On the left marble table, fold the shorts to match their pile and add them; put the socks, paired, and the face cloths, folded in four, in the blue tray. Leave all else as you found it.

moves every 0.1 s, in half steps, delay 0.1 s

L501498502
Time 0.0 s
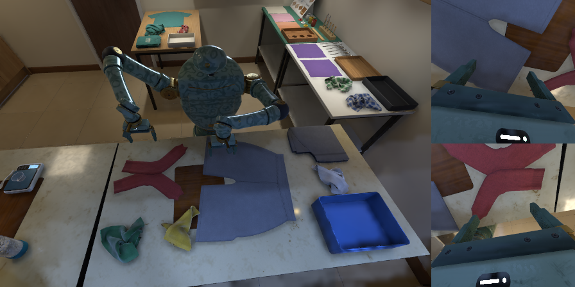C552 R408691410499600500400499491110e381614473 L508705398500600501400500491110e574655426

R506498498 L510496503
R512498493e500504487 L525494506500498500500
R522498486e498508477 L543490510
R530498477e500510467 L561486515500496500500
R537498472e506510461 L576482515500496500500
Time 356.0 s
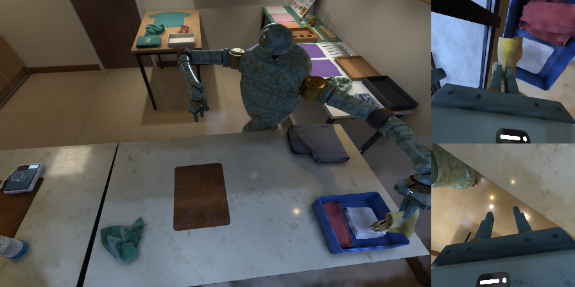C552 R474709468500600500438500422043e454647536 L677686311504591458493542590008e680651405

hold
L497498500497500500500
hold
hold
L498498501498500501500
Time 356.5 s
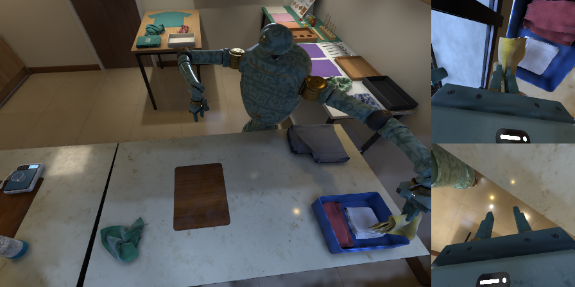C552 R474709468500600500438500422043e454647536 L677686311504590457493543590008e679651405

hold
L500498500
hold
L500500500
L498508507
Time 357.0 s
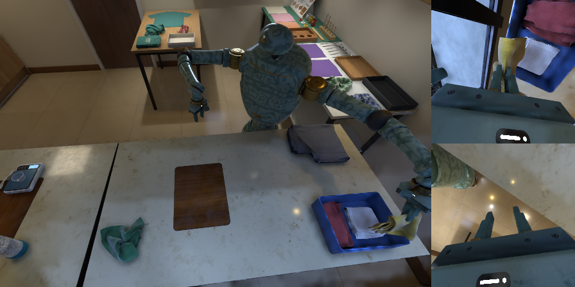C552 R474710468500600500438500422043e454647536 L677686310504590457492543590008e679651405

L498520514500500500500
L498534514503500500500
L499546508
L499556496497500500500
L501562484494500499500
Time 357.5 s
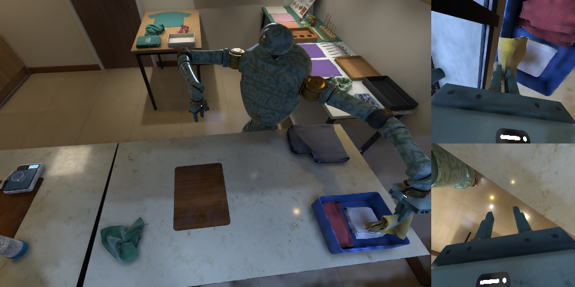C552 R474710468500600500438500422043e454647536 L676696312504591458492543590008e682652407

L503558470492500499500
L504550462489500498500
L504544475
L501544494497500500500
L500540513503500500500
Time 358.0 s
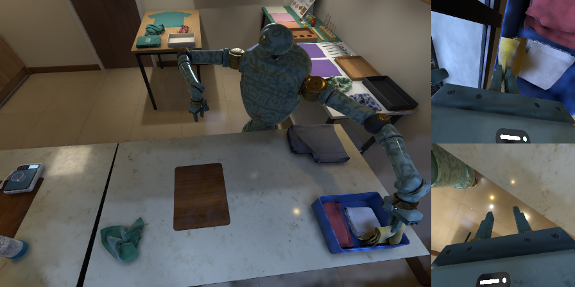C552 R474710467500600500438500422043e454647536 L677709306504588453492547588008e678655404

L498536524508500501500
L498532537511500502500
L495530544514500502500
L496528545514500502500
L497528542514500502500
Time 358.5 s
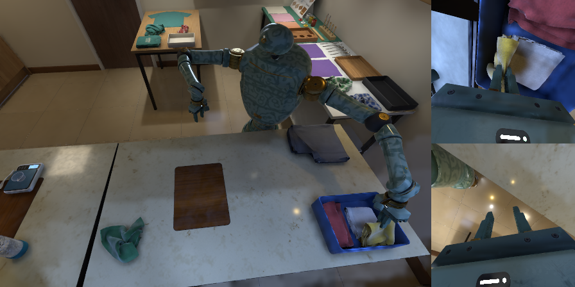C552 R474709468500600500438500422043e454647536 L676720315503593462492538592008e681655407

L497528542514500502500
L497528542514500502500
L495528544516500501500
L495528544517500502500
L496524541517500502500
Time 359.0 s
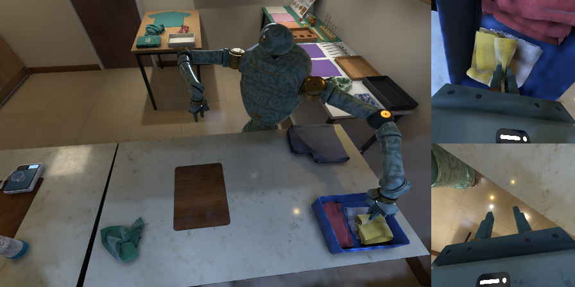C552 R474709468500600500438500422043e454647536 L675727326503596473491527596008e683654409

L496522538516500501500
L498518531513500500500
L498512524508500501500
L500506513506500501500
hold
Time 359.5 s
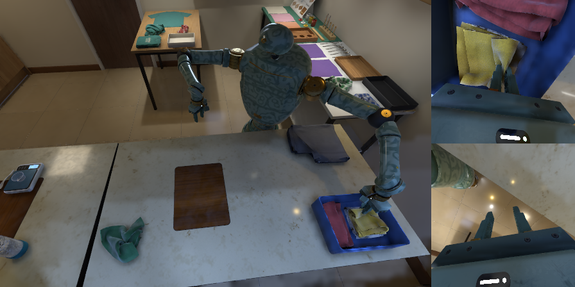C552 R474709468500600500438500422043e454647536 L674732334502598483491517598008e685653410

L498500501503500500500
L498498501503500500500
hold
hold
L501496502
L501494502500500500510
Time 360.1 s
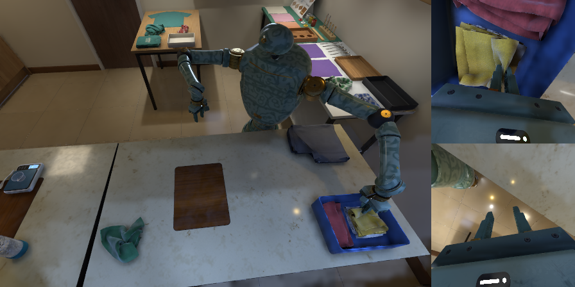C552 R474709468500600500438500422043e454647536 L674732334502599484491516598008e684653410

L499496506500500500506
L498500511501500502510
L499502516
L499500516500500500526
L500500513
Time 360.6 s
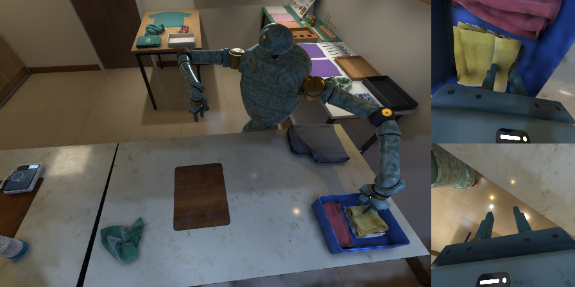C552 R474710468500600500438500422043e454647536 L674731336501599484491516598028e685652411

L500502513
hold
L501498504
hold
L500498500
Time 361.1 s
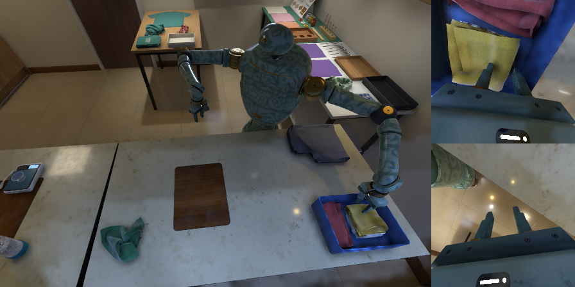C552 R474709468500600500438500422043e454647536 L674732338501599484491516598042e687650413

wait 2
L500484500
L500468503500500500503
L499448506
L500436507
L499430508
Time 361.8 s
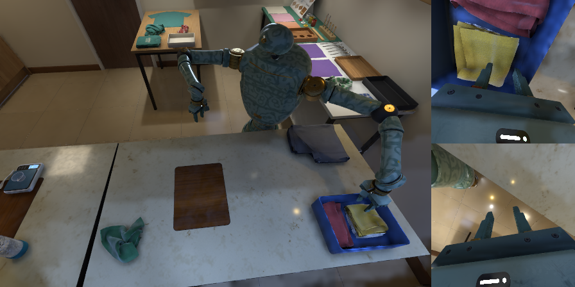C552 R474709468500600500438500422043e454647536 L674724338501599484491516598045e689647415

L496430508
L493430510
L493434510
L492446509
L495460506
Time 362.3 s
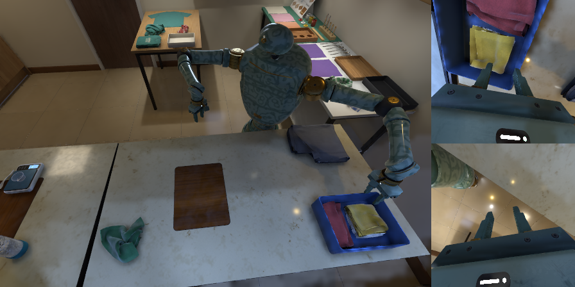C552 R474710468500600500438500422043e454647536 L673707341501599484491516598045e691643419

L496480505
hold
hold
hold
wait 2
L502500499
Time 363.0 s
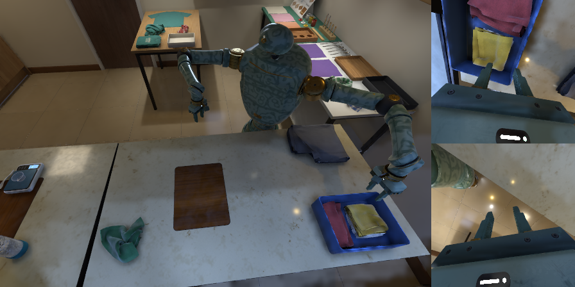C552 R474709468500600500438500422043e454647536 L672702341501599484491516598045e691642420

hold
hold
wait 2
B502498500
B504495501
B506492502
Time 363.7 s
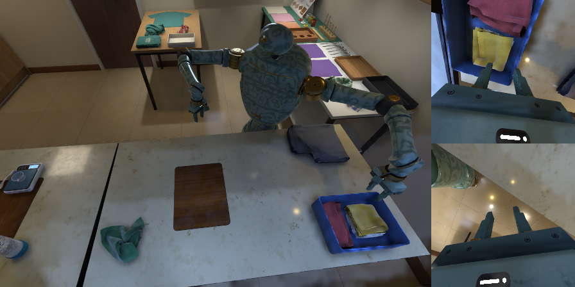C552 R473709467500600500438500422043e452647536 L671702341501599484491516598045e690642420

B507490502
B509488503
B511486504
B513484504
B514481504
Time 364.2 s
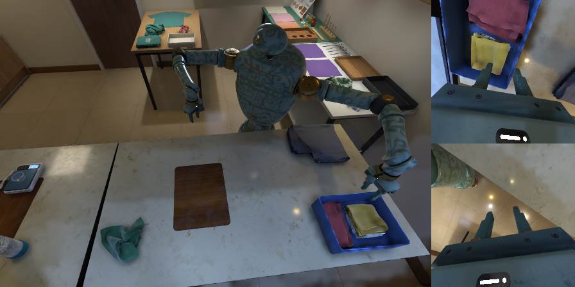C552 R465709466500600500439500421043e444647534 L664702342502599484490516598045e682642421

B516479505
B518477506
B520475506
B521473506
B522471507
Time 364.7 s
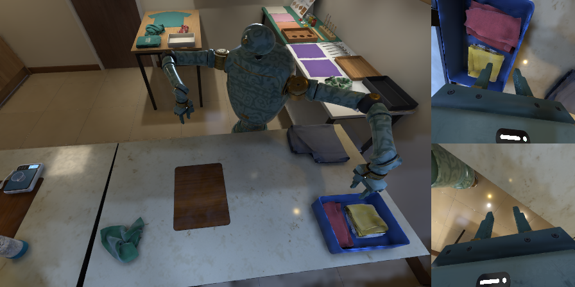C552 R450709464500600500441500420043e427647531 L652702344502599484488516598045e668642423

B524470507
B525468508
B526467508
B527465508
B528464508
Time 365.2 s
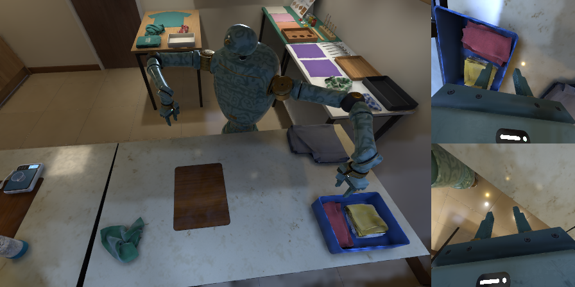C552 R430709460500600500443500418043e405647526 L635702346502599484485516598045e649642425

B528463509
B529463509
B530462509
B531461510
B531460510
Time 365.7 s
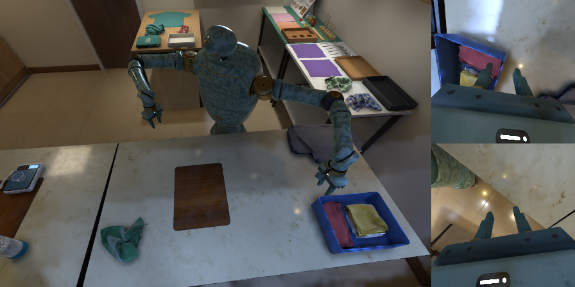C552 R406709454500600500446500416043e379647520 L615702347503599484481516597045e626642427

B531460510
B531460509
B531460509
B531461509
B531461510
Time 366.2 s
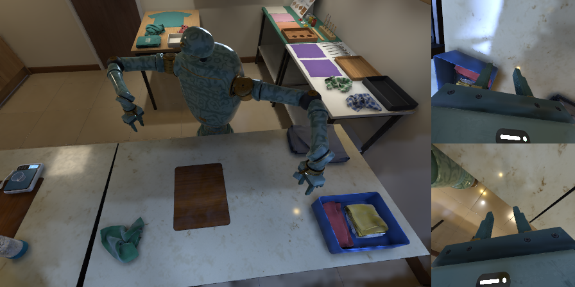C552 R384710448500600500449500414043e357647514 L596702348503599484478516596045e607642428

B530461510
B530461509
B529462509
B529463509
B528465509
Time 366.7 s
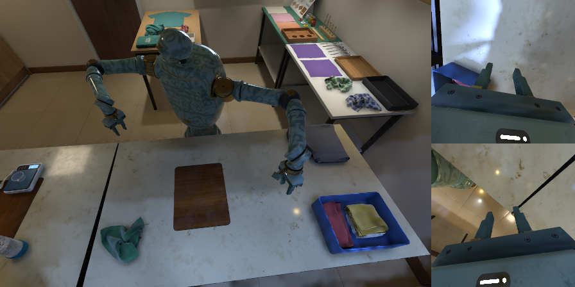C552 R360710441500600500452500412043e331647506 L576702349504599485475516595045e584642429

B527466508
B525467507
B524468507
B523470507
B522472507
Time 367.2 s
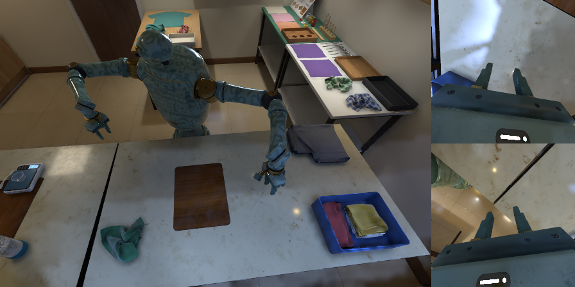C552 R338710434500600500454500411043e305647497 L557702348505599485472516595045e560642429

B521474507
B519476506
B518477505
B516479505
B514482505
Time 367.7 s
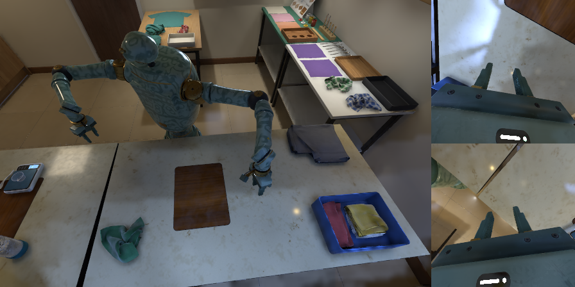C552 R324710428500600500456500410043e289647490 L544702348505599485470516594045e546642428

B512484504
B510486503
B509489502
B507491502
B505494502
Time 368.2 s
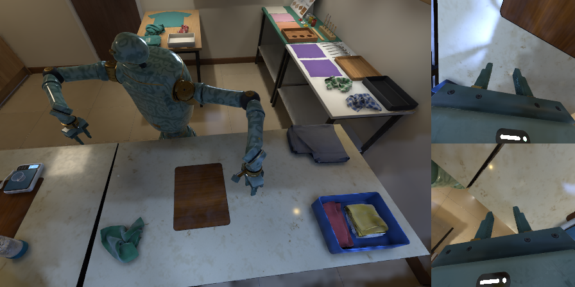C552 R316710426500600500457500410043e282647488 L538702347505599485469516594045e539642428

B503496501
hold
hold
hold
L483500500500502500500
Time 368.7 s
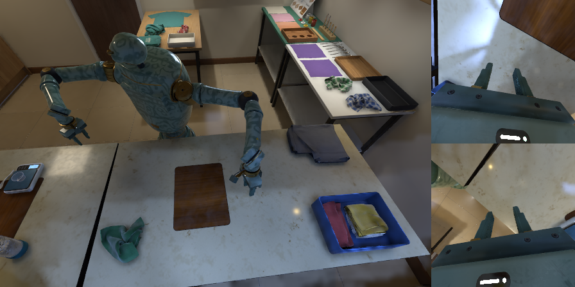C552 R315709425500600500457500409043e279647487 L536702347505599485469516594045e537642428

L462500499
L438498497500504500500
L419500495501506502500
L405502493501508502500
L396502491501508502497
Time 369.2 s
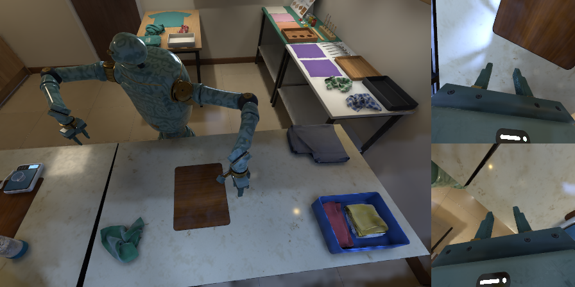C552 R315709425500600500457500409043e280647487 L519702346504599485473515595045e536644424

L391504491501508502500
L391504491501508502500
L394504492501508502500
L393506490501510502500
L393506490501510502500
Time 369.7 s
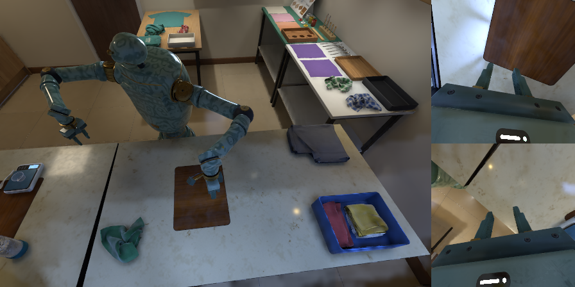C552 R315709425500600500458500409043e280647487 L490704344502599486480514597042e529655411

L393506490501510502500
L393508487501510502500e445536439
L392510486503510500497
L391510481502510499500
L391512481502512499500
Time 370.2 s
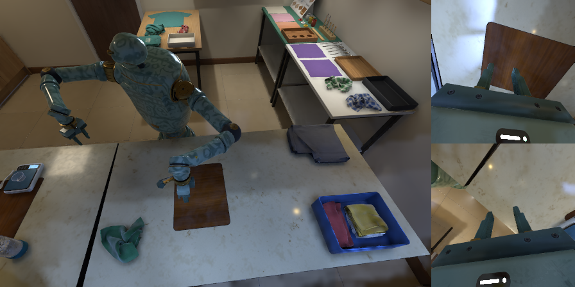C552 R315709425500600500458500409043e279647487 L464706341501599488488512599039e517663398

L393514480500512500500
L394518479501510502500
L397520479501510502500
L400522480500510500497
L405530483500510500500
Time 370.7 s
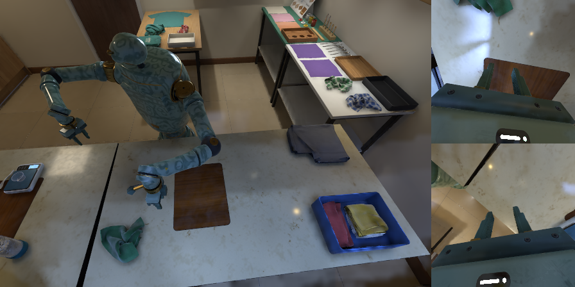C552 R315710425500600500458500409043e279647487 L436711335500599489498511599037e494670385

L410536483500510500500
L419546485503510500500
L430550487503508500500
L447546489500506500500
L465534494498506501500
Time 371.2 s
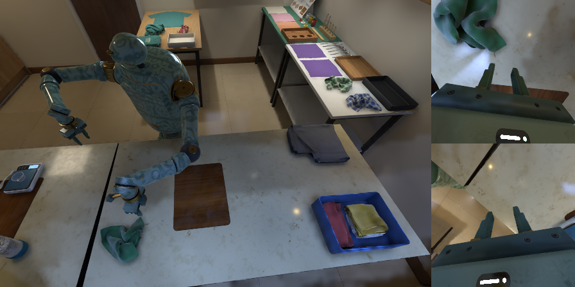C552 R315710425500600500457500409043e279647487 L413722331500600492507508599036e471676380

L485518496
L496506498
hold
hold
L494508499500498500500
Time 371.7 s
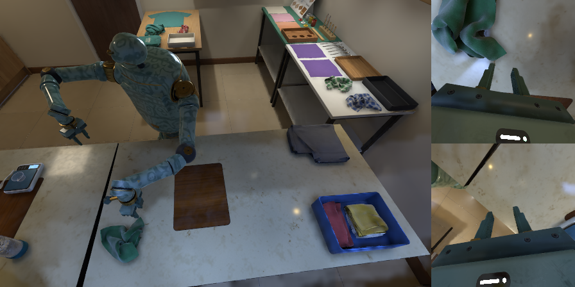C552 R315710425500600500458500409043e279647487 L410725330499600491509509599036e466678381

L489518498
L483528498497496500500
L480536497496494501500
L485542496
L492542499
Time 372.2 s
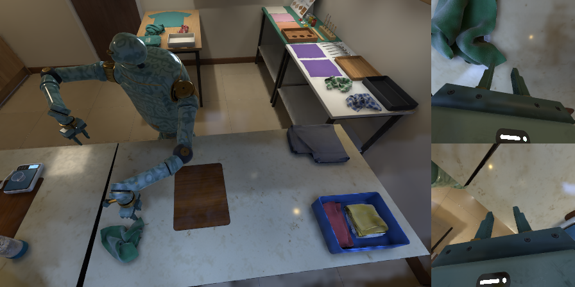C552 R315710425500600500457500409043e279647487 L406734330499599490505510599036e461681382

L497536500
L500526500
L500512500
hold
hold
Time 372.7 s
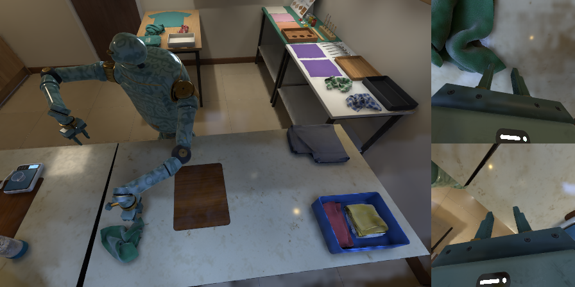C552 R315710425500600500458500409043e279647487 L405740329499599490505510599036e460683383

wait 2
L500508500
L498518501
L498520501
L500516500
L500508500
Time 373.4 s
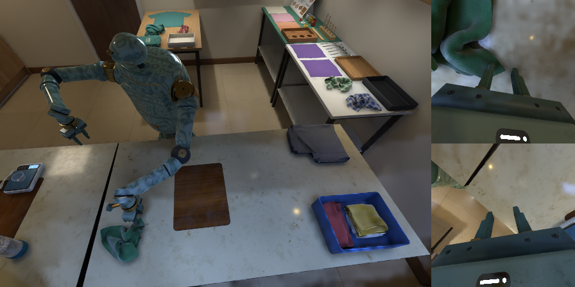C552 R315710425500600500457500409043e279647487 L405743329499599490505510599036e459684383

L498504501
hold
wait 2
L501502502
L501504502500500500493
L502504499
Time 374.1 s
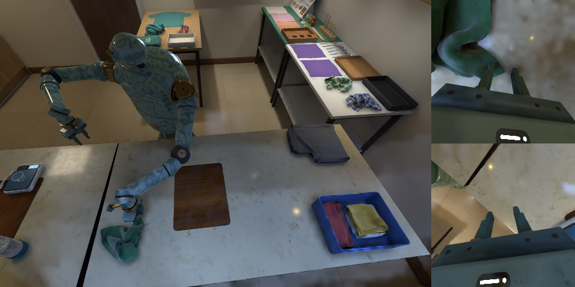C552 R315709425500600500458500409043e279647487 L405744329499599490505510599035e459685384

L500502497500500500494
L501502494
L501502494500500500493
L501502494
L501502494500500500495
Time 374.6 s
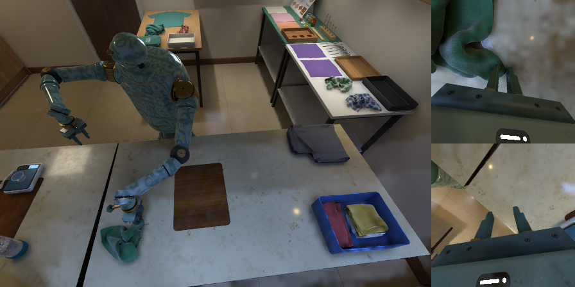C552 R315710425500600500457500409043e279647487 L405745328499599490505510599016e458685384

L501502494
L501502494500500500496
L501502494
L500502497500498500495
L500502497
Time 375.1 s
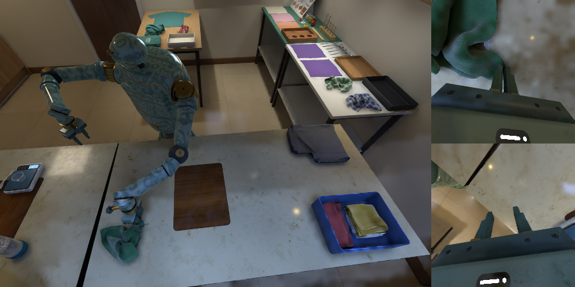C552 R315709425500600500458500409043e279647487 L405744327499599490505510599003e456684384

L502504496500500500500
L500504497
hold
hold
L500488500
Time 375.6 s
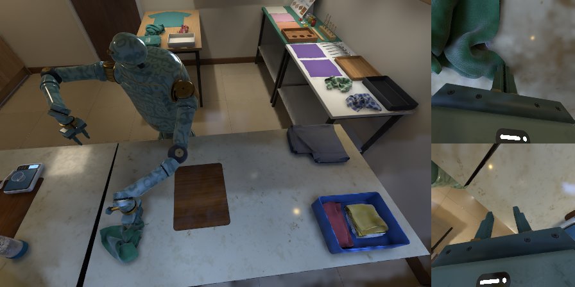C552 R315709425500600500458500409043e279647487 L405744326499599489505511599003e456684384

L500470497497500500500
L500448497496502501500
L499430498494502502500
L496416498492502503500
L496410498491504502500
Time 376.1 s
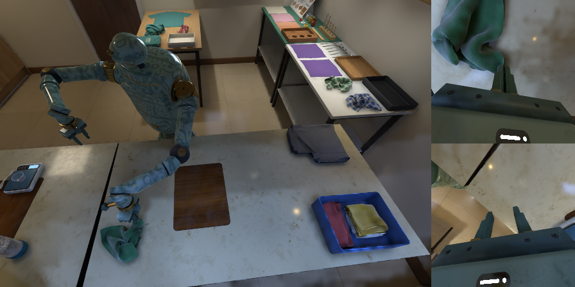C552 R315709425500600500458500409043e279647487 L404730325498599485506515599003e460679381

L494406499490506503500
L493404500486508505500
L491404502486508505500
L491406502486508505500
L490408503488508507500
